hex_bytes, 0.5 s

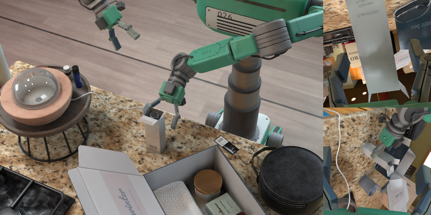R -151 1124 1317, 56 70 -44, 54 -72 -44, 116. L -51 1275 1096, -41 38 -83, 89 0 -45, 89. Camera 1386, -2 74 67, 100 3 0

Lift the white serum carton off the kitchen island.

8008008008008008000007FC80198F8127F47FD91A
